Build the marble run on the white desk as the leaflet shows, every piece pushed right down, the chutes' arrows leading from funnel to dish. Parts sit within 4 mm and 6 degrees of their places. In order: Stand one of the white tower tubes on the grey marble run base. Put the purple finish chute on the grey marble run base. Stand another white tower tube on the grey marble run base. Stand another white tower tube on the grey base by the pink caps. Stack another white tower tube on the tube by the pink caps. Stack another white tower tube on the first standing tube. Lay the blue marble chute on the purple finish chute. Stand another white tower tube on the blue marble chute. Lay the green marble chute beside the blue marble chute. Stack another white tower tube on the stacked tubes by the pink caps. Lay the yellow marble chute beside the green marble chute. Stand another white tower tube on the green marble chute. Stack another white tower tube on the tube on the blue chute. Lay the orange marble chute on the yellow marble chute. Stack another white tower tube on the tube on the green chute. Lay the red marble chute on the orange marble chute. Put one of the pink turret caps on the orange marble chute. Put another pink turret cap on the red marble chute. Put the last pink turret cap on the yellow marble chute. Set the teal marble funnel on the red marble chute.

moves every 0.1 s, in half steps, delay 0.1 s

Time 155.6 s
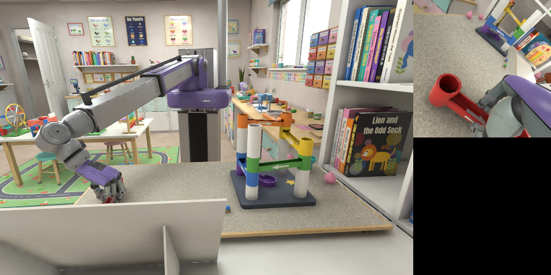C518 R427589387500600500600500505019t514529622i524562623m506564622r492530573l483531564e409534404

R503462503500502500500t504521492i498487496m500491496r500499496l501499496
R515450505500512500500t504520493i498488497m500492497r500499496l500499496
R527442508500524500500t504517494i498489497m499493497r500499496
R534448510500532500500t503516495m499494498r500499496
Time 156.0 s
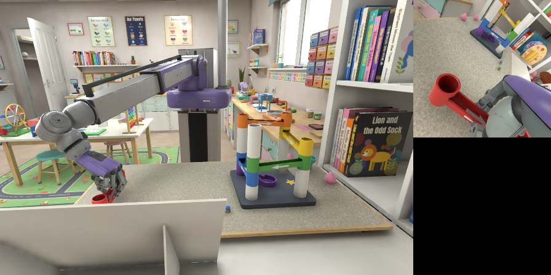C518 R430580388500600500600500496020t515528622i524563623m506564622r492529569l483530559e412525408

R538460511500536500500t502515495r500500496l500501498
R543466511500538500500t502516495r500500496
R543470511498536499500t502518494i498488497
R542470513498536499500t503520493i498487497m500493497r500500497
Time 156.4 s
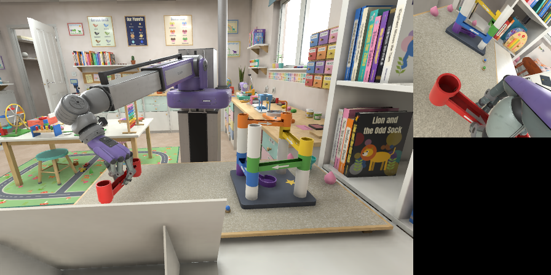C518 R438573389499600500596501473020t515528622i524562623m506564622r492529565l483531557e418520415

R542470513500538500500
R542470513500538500500
R542470513498536499500t503519494i498489497m500494498
R542470513498536499500
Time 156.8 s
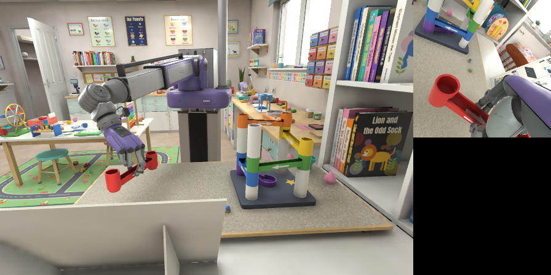C518 R448566392499600500583501444020t515528622i524562623m506564622r492528564l483531556e431513428

R540470512500536500500t503517494
R542470513500538500500i498490497m499495498
R542468513498538499500
R543468511498536499500t504516495
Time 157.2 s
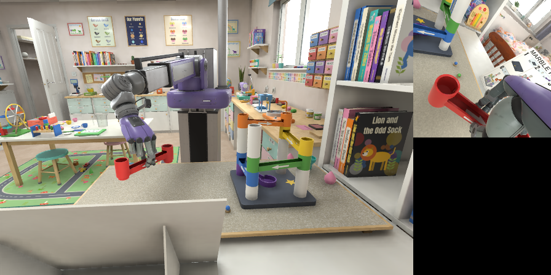C518 R457560394500600500564501423020t515528622i524562623m506564622r492528564l483531556e443507437

R541470510500536500500t504517494
R542472513500538500500
R542470513498538499500t503518494
R542470513498536499500
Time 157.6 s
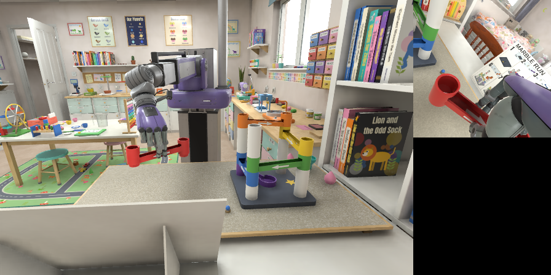C518 R465555396500600500543501410020t515527622i524562623m506563622r492528564l483531556e453504443

R542470513500536500500t503520493i498489497m500494498
R543470511500538500500
R543470511500538500500
R542470513500536500500i497487497
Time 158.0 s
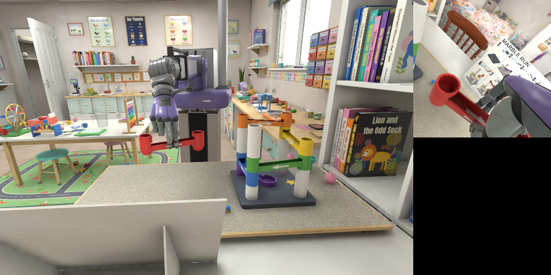C518 R475549398500600500517500401020t515528622i524562623m506564622r492528564l483531556e466499449

R542470513500536500500t503521493m500493497
R543470511500538500500i497486496
R541470510501538498500
R541470510498538499500t504520493i499487497m500494498
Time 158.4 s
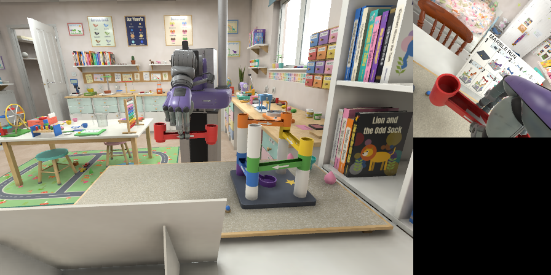C518 R485542400500600500486500401020t515528622i523562623m506563622r492528564l483531556e483492453

R542470513500538500500
R542472513500536500500
R541470510500536500500
R541470510500538500500
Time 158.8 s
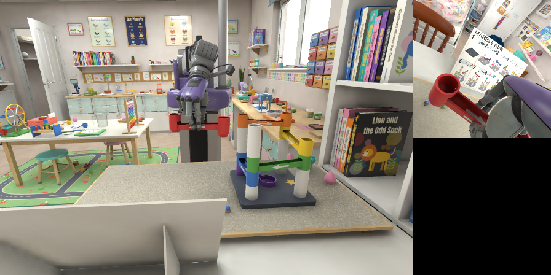C518 R494536402500600500459500409020t516528622i524562623m507563622r492528564l483531556e497488454

R543470511501538498500t503519494i497489497m499495498
R543470511501536498500t503518494
R540470512502536501500
R540470512502538501500
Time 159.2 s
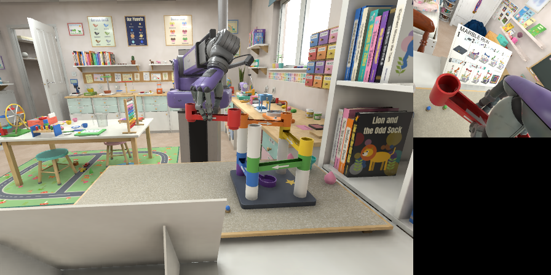C518 R503530404500600500435500424020t515528622i523562623m506563622r492528564l483531556e511483452

R541470510500538500500
R541472510500536500500
R541472510501536498500
R541470510502538499500
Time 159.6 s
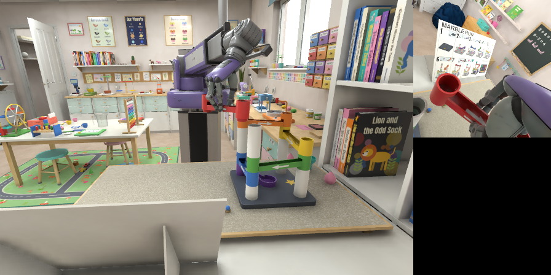C518 R513524406500600499417500445020t515528622i523562623m506563622r492528564l483531556e524477448

R541470510502538501500
R541474510502536501500
R540478512501536498500
R540486512501538498500
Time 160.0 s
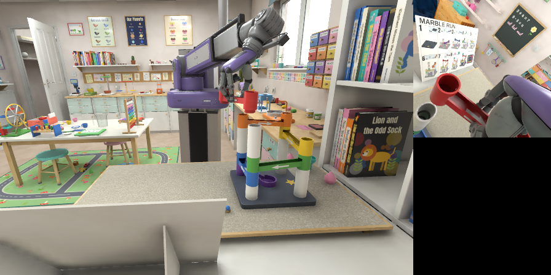C518 R521519408500600500406500467020t515528622i523562623m506563622r492528564l483531556e533474444

R541498510502536501500
R533518508502530501500
R523536507501522498500
R513538506501512498500
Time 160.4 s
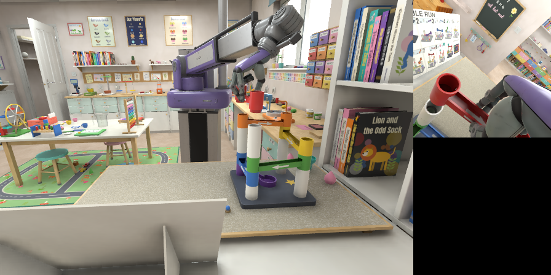C518 R529522410500600500400500493020t515528622i523562623m506563622r492528564l483531556e544475438

R503530503t502519494
R498516501
R498504501
hold
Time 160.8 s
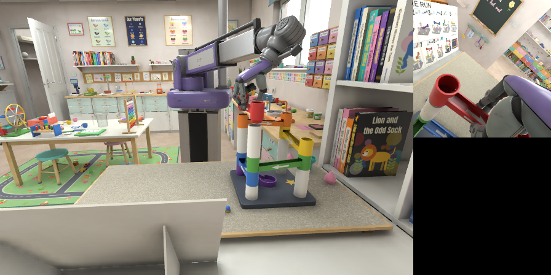C518 R530527410500600500400500494020t515528622i523562623m506563622r492528564l483531556e545479437

hold
R495498503496504499500
R493502502492508498500
R495504503
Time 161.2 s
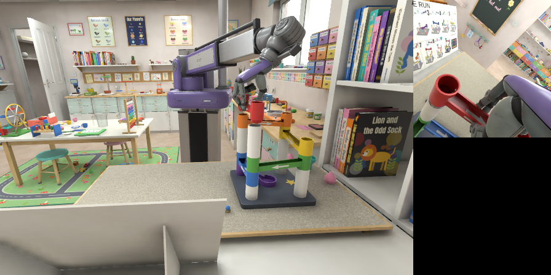C518 R530527410500600498400500496020t515528622i523562623m506563622r492528564l483531556e545479438

R498506501498502499500
R499508502
R498510501
R498512501
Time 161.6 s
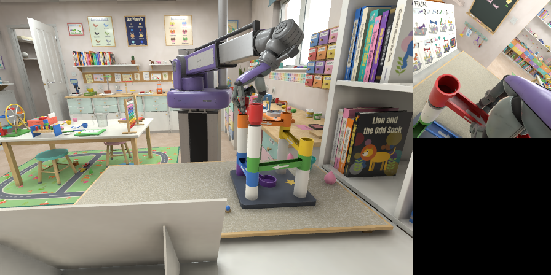C518 R529529410501600497400501498020t515528622i523562623m506563622r492528564l483531556e544481438

R498512501
R499512502
R499510502
hold
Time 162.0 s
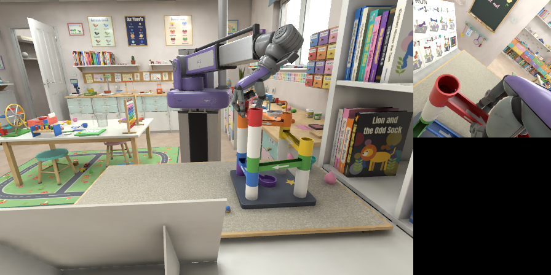C518 R529532410501600497400501498020t515528622i523562623m506563622r492528564l483531556e544483438

R498502501
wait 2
R498500501t503515496i499491498m500497499
R498496501t501505499i500497500m500499500r500500499
Rt500499500i500501500m500501500r500500501
Rr499500500
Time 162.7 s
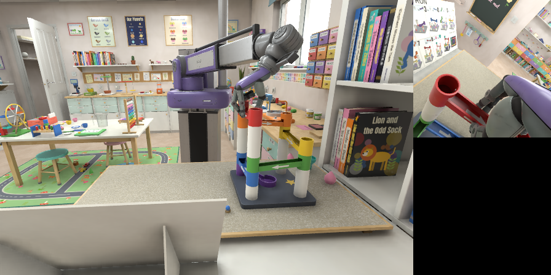C518 R529532410501600497400501498022t515526622i523563623m506564622r492528564l483531556e544483438

Ri500501500m500501500r500500499
Rt500500499i500501500m500501500r500500499
Rt500497500i500504500m500503500
Rt500496500m500504500
Rm500502500
R499494502t501500500i500504500m500501500r500500503l500500506
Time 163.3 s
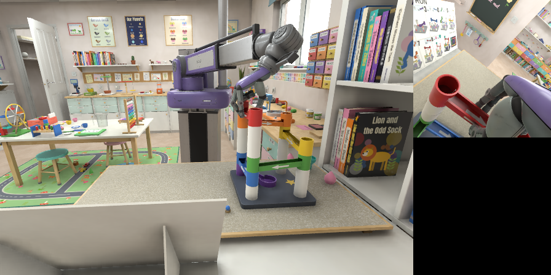C518 R529532410501600497400501498030t514523622i523567623m506568622r492528565l483531557e544483438

R499480502t501498500i500507500m500505501r499502509l500500505
R503464503t501495500i500509500m500509501l500501509
R524458503500492500500t500492500i500510500m500511501r499501505l500500505
R551464505500484500500t500494500r500501504l499501505
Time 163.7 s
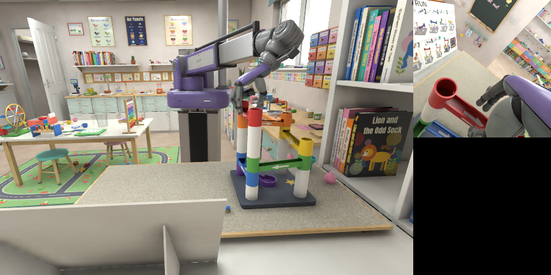C518 R530527410501600497400501498040t515519622i523575623m506574623r491530573l483531564e546478439

R575486516502478501500t500497500m500504500r500501503l499501504
R585508536502474501500r500501503
R575516562502472501500l500501504
R554518585502472501500r500500501
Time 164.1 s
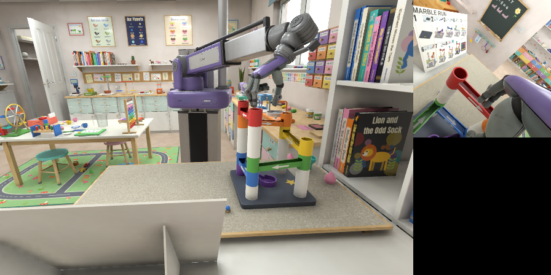C518 R544525414501600498401500483050t515515622i523580623m506580623r491531577l482532568e556477444

R524526595502476499500
R500536598502478499500
R481548592502482499500
R469558585501484498500
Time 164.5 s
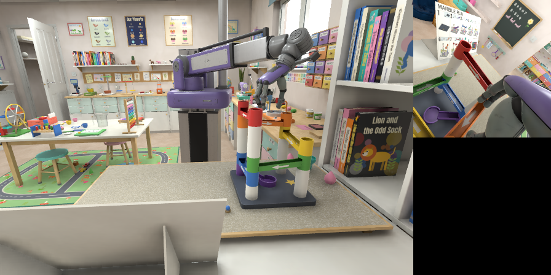C518 R551531433500600499406500465050t515515622i523580623m506580623r491531578l482532570e559483466

R465566575500488500500
R467572569502490501500
R470582564502490501500
R473586557502492501500
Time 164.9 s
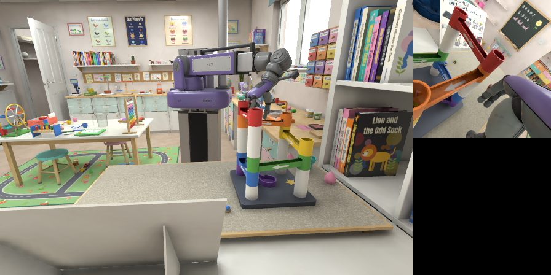C518 R544548451501600499411500455050t515515622i523580623m506580623r491531578l482532570e548499487

R477592548502494501500
R483592537502496501500
R487586523
R490570512500498500500
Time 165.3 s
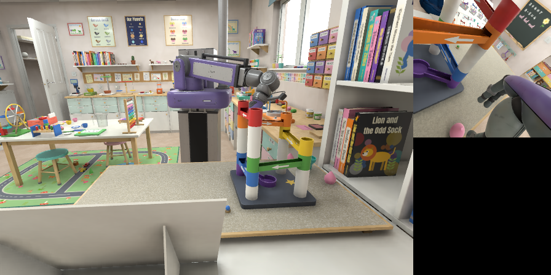C518 R540568461500600500413500451050t515515622i523580623m506580623r491531578l482532570e544515495

R494552507
R497534503
hold
R498502499
